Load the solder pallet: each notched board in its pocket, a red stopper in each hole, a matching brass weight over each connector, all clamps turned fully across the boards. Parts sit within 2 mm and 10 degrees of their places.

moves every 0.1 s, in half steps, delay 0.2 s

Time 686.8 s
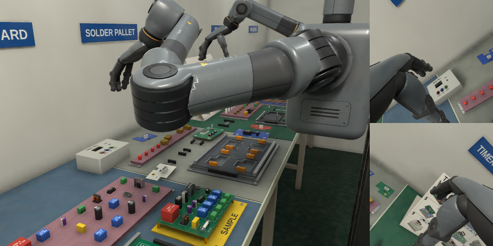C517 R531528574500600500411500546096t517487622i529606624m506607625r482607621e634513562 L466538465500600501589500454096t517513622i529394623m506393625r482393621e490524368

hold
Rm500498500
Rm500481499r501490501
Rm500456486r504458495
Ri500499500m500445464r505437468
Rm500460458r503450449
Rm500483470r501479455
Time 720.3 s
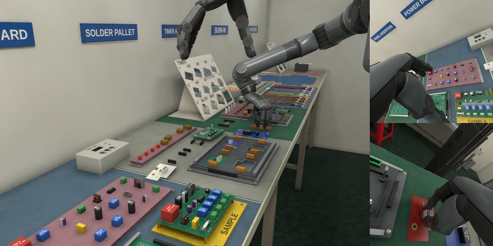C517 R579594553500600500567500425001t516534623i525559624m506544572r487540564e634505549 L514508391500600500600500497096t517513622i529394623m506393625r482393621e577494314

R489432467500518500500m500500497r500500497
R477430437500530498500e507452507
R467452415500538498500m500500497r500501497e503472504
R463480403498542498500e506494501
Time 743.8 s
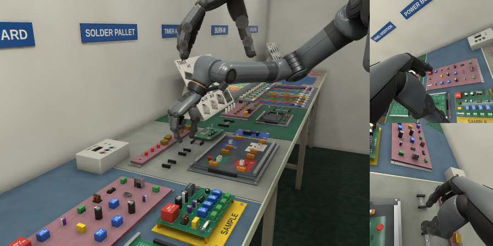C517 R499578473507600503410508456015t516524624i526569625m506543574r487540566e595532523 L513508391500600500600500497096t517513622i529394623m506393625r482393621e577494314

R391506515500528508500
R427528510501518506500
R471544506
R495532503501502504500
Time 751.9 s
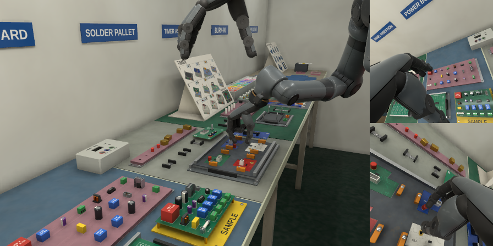C517 R547588490509599493421512560016t517524623i525568625m506543575r487540567e642545520 L514508391500600500600500497096t517513622i529394623m506393625r482393621e577494314

R438458496502494502500
R393476495503490504500i500498499
R370490493503488505500
R368498492503486505500
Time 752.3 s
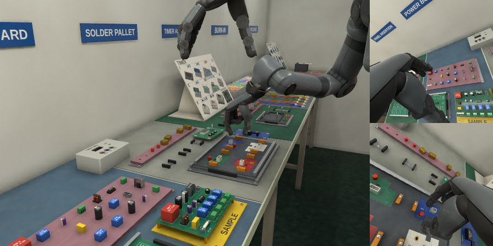C517 R541579489509599494419511558017t517524623i526570625m506543575r487540567e635545521 L514508391499600500600501497096t517513622i529394623m506393625r482393621e577494314

R370500491504484507500e397484484
R372498493504484507500e402476481
R370498493502486508500e405472472
R368500492502486508500e407468465
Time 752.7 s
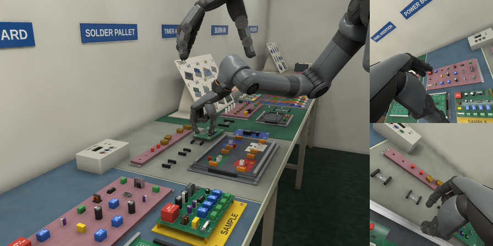C517 R515578488507600497414508551016t517524623i526569625m506543575r487540567e611544517 L513508391500600500600500497096t517513622i529394623m506393625r482393621e577494314

R370504491502488508500e408464457
R376508492502490508500
R422528495501494506500
R471546500
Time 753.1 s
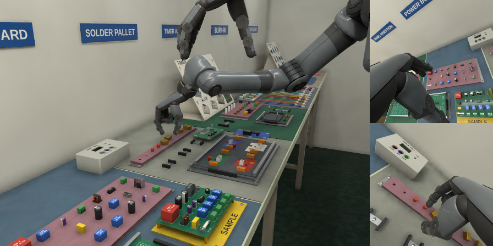C517 R483578487503600499409503540016t517524623i526569625m506543575r487540567e589537509 L514508391500600500600500497096t517513622i529394623m506393625r482393621e577494314

R496538503
hold
R500502500500500502500
hold
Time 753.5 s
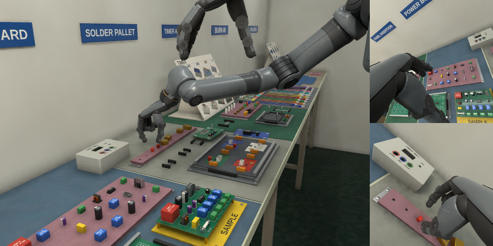C517 R472585486501600500407501538016t517524623i526569625m506543575r487540567e582534503 L514508391500600500600500497096t517513622i529394623m506393625r482393621e577494314

R500504500t500502500i500498500
R502516500t500504500i499496500
R504528497
R504528497t500503500i500496500
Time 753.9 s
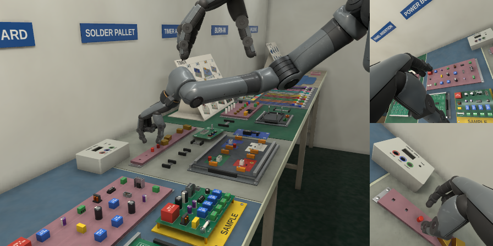C517 R472586486500600500407500538016t517524623i525569625m506543575r487540567e582534503 L513508391500600500600500497096t517513622i529394623m506393625r482393621e577494314

R502522500t500503500i499496500
R500512500t500503500i500496500
Rt500503500i500496500
Rt500503500i500496500
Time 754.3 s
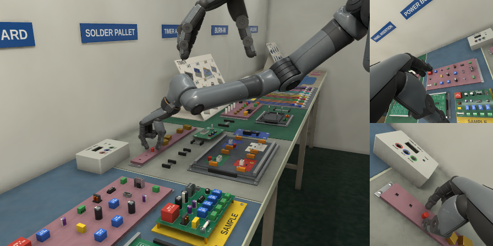C517 R473591486500600500407500538010t517528623i525564625m506543575r487540567e582535501 L514508391500600500600500497096t517513622i529394623m506393625r482393621e577494314

Rt500503500i500496500
Rt500503500i500495500
Rt500503500i500495500
Rt500499500i500498500
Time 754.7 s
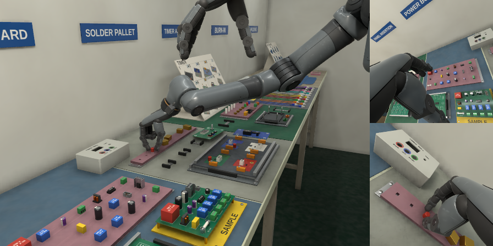C517 R472592486500600500407500538003t517531623i525559625m506543575r487540567e582536501 L514508391500600500600500497096t517513622i529394623m506393625r482393621e577494314

Rt501503499i500497498m500500499r500500499
Rt501507498i500494497m500500497r500500497
R500496500
R500486500t501507498m500500497r500500497
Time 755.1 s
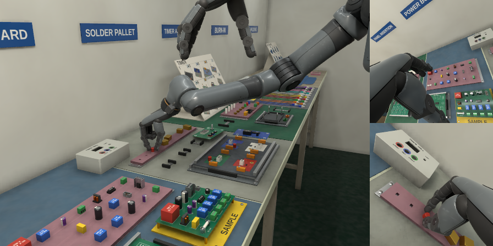C517 R472591486500600500407500538001t517532623i524556625m506543575r487540566e582536501 L514508391500600500600500497096t517513622i529394623m506393625r482393621e577494314

R500464500m500500497r500500497
R507446496m500500497r500500497
R536440489500502500500m500500497r500500497
R571444480500506500500e544520536
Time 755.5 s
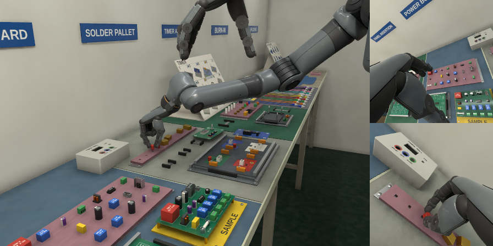C517 R472589486500600500407500538000t516534623i524556624m506544571r487540563e582535502 L514508391500600500600500497096t517513622i529394623m506393625r482393621e577494314

R600466470500508500500m500500497r500501498e562530535
R617488465500510500500e574538524
R623500461500512500500e578540515
R624502459500514500500m500501498r500501499e579536507
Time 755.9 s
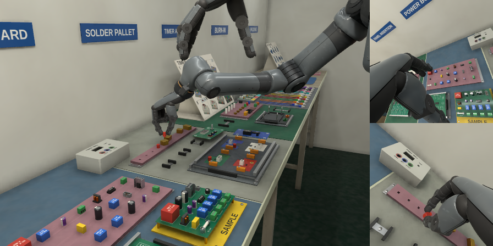C517 R486577481499600500409499541000t516534623i524556624m506544567r487541559e592539509 L513508391500600500600500497096t517513622i529394623m506393625r482393621e577494314

R624502459500514500500e576532501
R624502459500514500500e575528497
R625504461502514500500e575524495
R625506461502512500500e574520493
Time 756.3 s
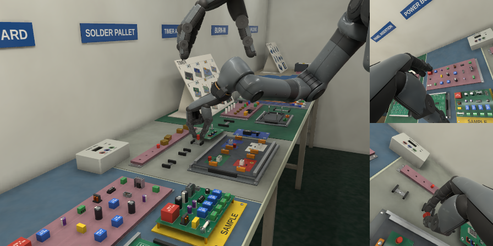C517 R513576473498600500413498550000t516534623i524556624m506545565r487542558e609547511 L514508391500600500600500497096t517513622i529394623m506393625r482393621e577494314

R621518462500512500500e574516493
R609532464500510498500e570510494
R571548476500506498500e550504496
R531554490500504500500e528500498
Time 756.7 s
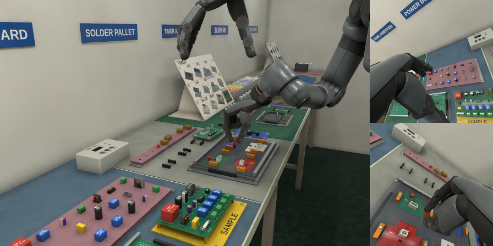C517 R540578464496600501419497558000t516534623i524556624m506545564r487542558e626552510 L514508391500600500600500497096t517513622i529394623m506393625r482393621e577494314

R508538498
hold
hold
hold
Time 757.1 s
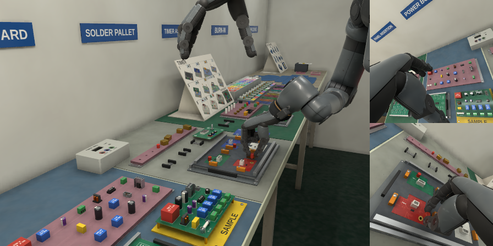C517 R550587461496600501421496561000t516534623i524556624m506545564r487542558e634552510 L514508391500600500600500497096t517513622i529394623m506393625r482393621e577494314

hold
hold
R500506498500500498500
R499512496497500496500
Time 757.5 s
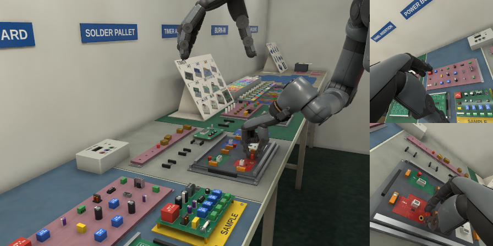C517 R550587461496600501421497561000t516534623i524556624m506545564r487542558e634552510 L514508391500600500600500497096t517513622i529394623m506393625r482393621e577494314

R500512498
R500508502
R498504502
R498504502
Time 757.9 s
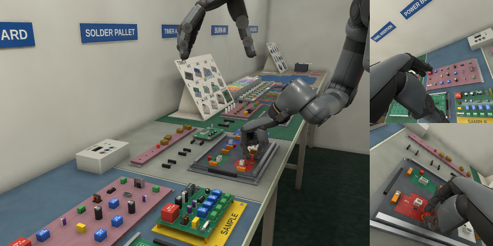C517 R550589460498600500421499561000t516534623i524556624m506545564r487542558e634552509 L514508391500600500600500497096t517513622i529394623m506393625r482393621e577494314

hold
R500504500
hold
hold
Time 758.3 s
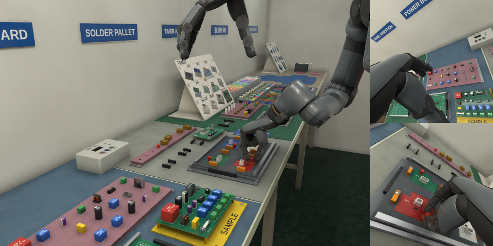C517 R549590461498600500421499561000t516534623i524556624m506545564r487542558e634552509 L514508391500600500600500497096t517513622i529394623m506393625r482393621e577494314

hold
Rt501503499i500497499
Rt500501500i500500501
Rt500499500i500501500
Rt500498500i500501500
Rt500497500i500502499
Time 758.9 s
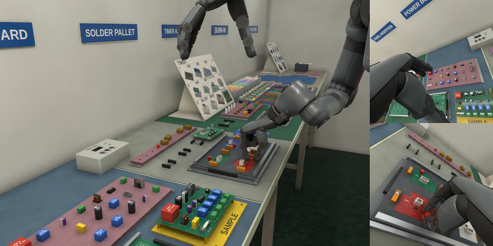C517 R549590461498600500421499561001t516534623i524557625m506545564r487542558e634552509 L514508391500600500600500497096t517513622i529394623m506393625r482393621e577494314

Rt500497500i500503500
Rt500492500i501510500m500499504r500499503
Rt501494500m500499507r500499505
Ri501507500m500499507r500499506
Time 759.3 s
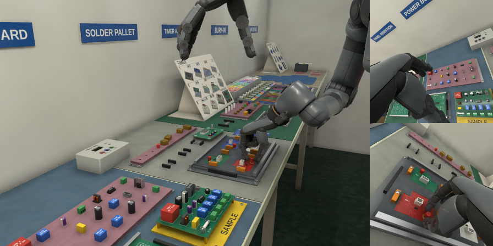C517 R549591461498600500421499561006t516530623i525560625m506545565r487542558e634552509 L514508391500600500600500497096t517513622i529394623m506393625r482393621e577494314

Rt500496501m500500506r500499505
Rt500495501r500499504
Rr500500502
R502500500t500494501r500500501
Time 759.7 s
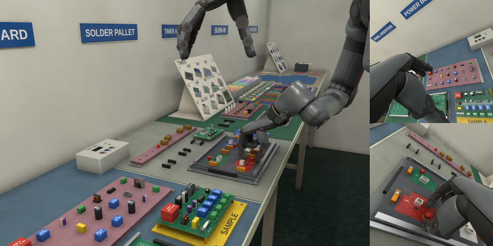C517 R549591461498600500421499561012t517527623i525568625m506543573r487540565e634552509 L514508391500600500600500497096t517513622i529394623m506393625r482393621e577494314

Rm500500501
Rt500494501
Rt500493501
R502496500
R504488497t500493501
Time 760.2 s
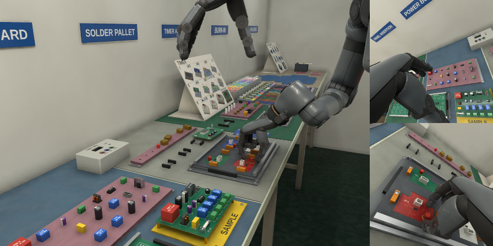C517 R549591461498600500421499561014t517526623i525569625m506543575r487540566e634552509 L513508391500600500600500497096t517513622i529394623m506393625r482393621e577494314

R505478497499500494500
R511472496493500487500t499495501
R517476493491500485500t499499500
R523490491491500487500t500503500
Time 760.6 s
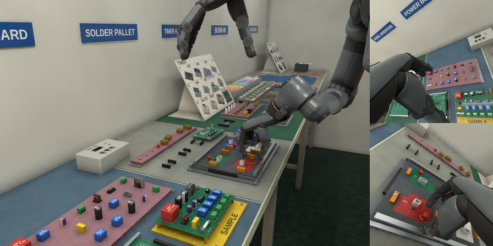C517 R550587460501600498421502561019t517520624i525569625m506543575r487540566e634552509 L514508391500600500600500497096t517513622i529394623m506393625r482393621e577494314

R521502492494500491500t500504499
R511508496
R502514500500500498500t500502500
R496518503
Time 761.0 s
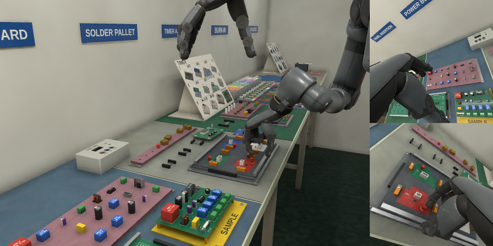C517 R555586458509599493421512560017t517522624i525569625m506543575r487540566e635553507 L514508391500600500600500497096t517513622i529394623m506393625r482393621e577494314

R496516503
R498512502i500503501
Ri500503501
Ri501504502
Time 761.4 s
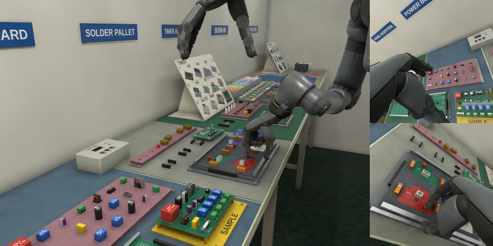C517 R554588459509599493421512561015t517524624i525566624m506543575r487540566e635553507 L514508391500600500600501497096t517513622i529394623m506393625r482393621e577494314

Ri501505502
R502504500i501506502
R504496499
R502480500i501506501e491498504
R496458501500498500500
R468452512500496502500i500499499
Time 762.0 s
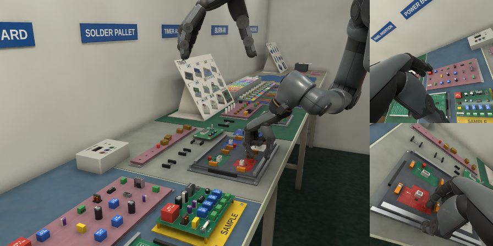C517 R554587459509599493421512560016t517524624i525569626m506543575r487540566e636553507 L514508391500600500600500497096t517513622i529394623m506393625r482393621e577494314

R425466533502494502500i500497499
R397484545502492502500
R385494549503490504500e432484516
R386498551503488505500e434480519
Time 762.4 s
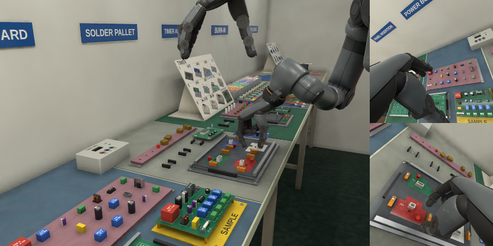C517 R547579462509599494420511558017t517524624i526570625m506543575r487540566e628553508 L514508391499600500600501497096t517513622i529394623m506393625r482393621e577494314

R386498551504488507500e436478517
R388500551504488507500e438476514
R388500551504486507500e439472510
R388500551501486506500e438470506
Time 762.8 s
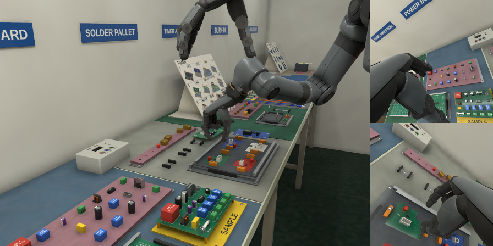C517 R524578472507600496415508552016t517524624i526569625m506543575r487540566e613549511 L513508391500600500600500497096t517513622i529394623m506393625r482393621e577494314

R386500551501488506500e435466503
R386502551502490508500
R386504551502490508500
R408516541501492506500
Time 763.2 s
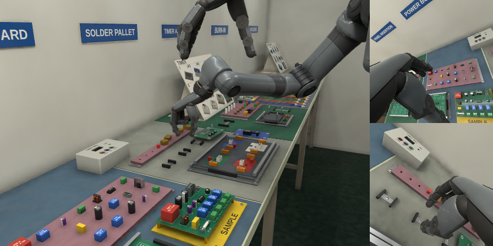C517 R500578483504600498410505544016t517524624i526569625m506543575r487540566e599542512 L514508391499600500600501497096t517513622i529394623m506393625r482393621e577494314

R448536525
R482540510503498504500
R496522503
hold
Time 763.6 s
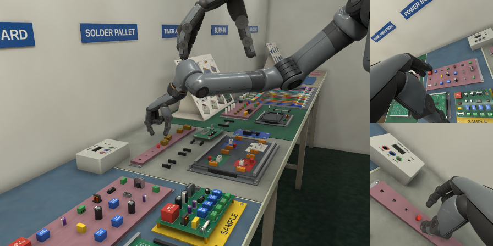C517 R477582493501600499408502538016t517524624i526569625m506543575r487540566e587536509 L513508391500600500600500497096t517513622i529394623m506393625r482393621e577494314

hold
hold
R500518502t500506500i500495500
R500536502
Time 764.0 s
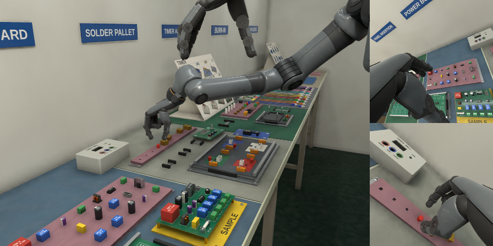C517 R477585494500600500407500537016t517524624i526569625m506543575r487540566e587536508 L514508391500600500600500497096t517513622i529394623m506393625r482393621e577494314

R502534500t500505500i500495500
R500522500t500505500i500495500
R500512500t500505500i500495500
Rt500505500i500494500
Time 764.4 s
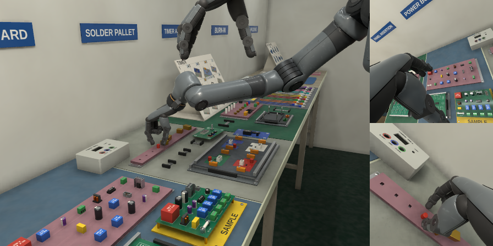C517 R477591494500600501407500537008t517529624i525564625m506543575r487540566e587537507 L514508391500600500600500497096t517513622i529394623m506393625r482393621e577494314

Rt500505500i500494500
Rt500506500i500494500
Rt500503499i500497499
Rt501507497i500494497m500500498r500500499
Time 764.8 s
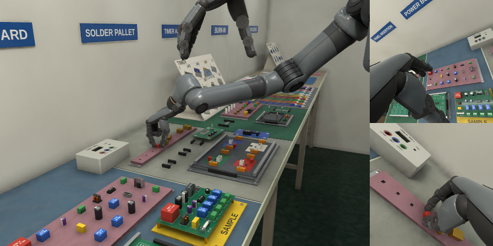C517 R477592494500600500407500537000t517534624i524558625m506543575r487540566e587537506 L514508391500600500600500497096t517513622i529394623m506393625r482393621e577494314

Rt501508497i499493497m500500497r500500497
Rt501509497i499492497m500500497
Rm500500497r500500497
R500496500t502508498m500500497r500500497
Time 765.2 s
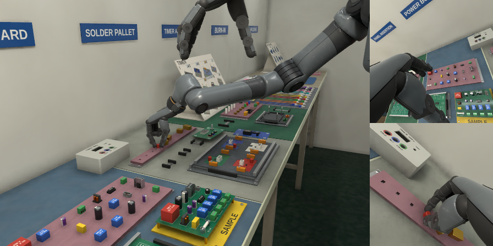C517 R477592494500600500407500537000t516535623i524557625m506544573r487540565e587538506 L514508391500600500600500497096t517513622i529394623m506393625r482393621e577494314

R500486500m500500497r500500497
R502462500
R514440499498502500500m500500497r500500497
R556436497500506500500e540508539
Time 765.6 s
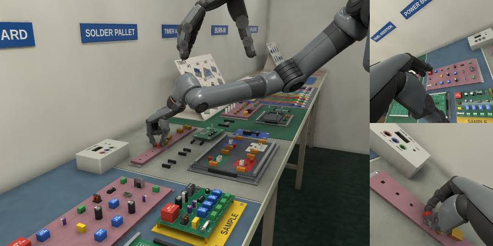C517 R477591494500600500407500537000t516536623i524557625m506544570r487540562e587537506 L514508391500600500600500497096t517513622i529394623m506393625r482393621e577494314

R601444494500510500500m500500497r500501498e573520549
R629468491500512500500e596530542
R641490490500512502500e607532534
R645500490500514500500m500501499r500502499e613528526
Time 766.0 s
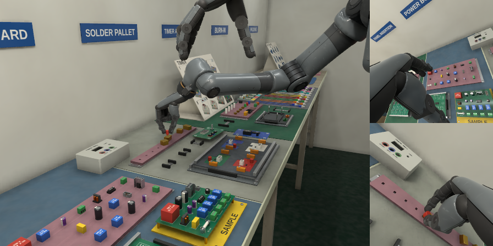C517 R485579493499600500409499540000t516536623i524557625m506544567r487540558e596539514 L513508391500600500600500497096t517513622i529394623m506393625r482393621e577494314

R643502490500514500500e614520518
R642502488500514500500e615510512
R644504488500514500500e616500510
R641516490500514500500e620490507
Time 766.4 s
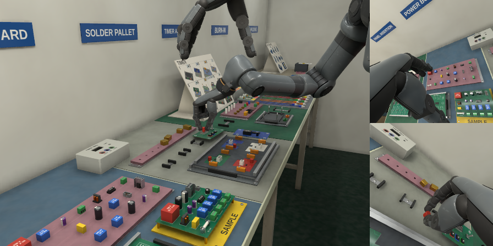C517 R519576491497600500414497550000t516536623i524557625m506544565r486543557e621545520 L514508391500600500600500497096t517513622i529394623m506393625r482393621e577494314

R629530491500512498500e615482504
R584546493
R536558497502504498500
R510542498
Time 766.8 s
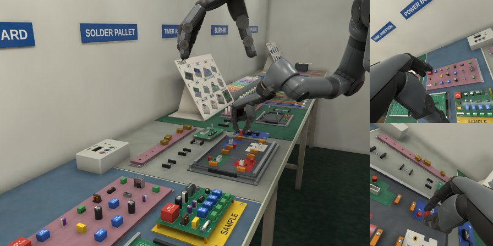C517 R549579488496600500419497559000t516536623i524557625m506545564r486543557e647543521 L514508391500600500600500497096t517513622i529394623m506393625r482393621e577494314

hold
hold
hold
R504508501496500501500
